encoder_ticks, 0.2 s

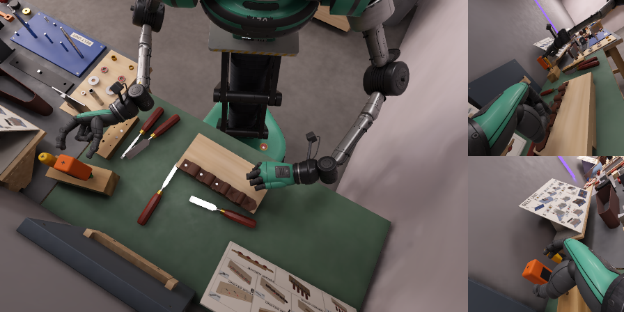R joints -24 26 7 124 -53 -62 164, 423 -466 1028, 96 -25 -12, -26 -97 -1, 67, tips 15 6 124, 24 87 125, 6 87 125, -10 41 66, -22 39 59. L joints 34 38 -47 91 110 -53 -73, 441 18 925, 3 -50 -86, -6 86 -50, 0, tips 21 -44 81, 18 -48 125, 6 -44 74, -10 -40 66, -22 -39 60. Torso joints 343. Base. Camera 663 -55 1732, -33 2 -94, -5 100 4
1781,2340,2131,3460,1448,1343,3917,67,15,6,124,24,87,125,6,87,125,-10,41,66,-22,39,59,2434,2478,1508,3080,3298,1443,1212,0,21,-44,81,18,-48,125,6,-44,74,-10,-40,66,-22,-39,60,343,0,0,2048

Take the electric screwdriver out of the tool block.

1781,2340,2130,3459,1447,1343,3919,67,15,7,124,24,87,125,6,87,125,-10,41,65,-21,39,59,2433,2478,1508,3080,3298,1443,1212,0,21,-44,81,17,-48,124,6,-44,74,-9,-40,66,-22,-39,60,343,0,0,2048
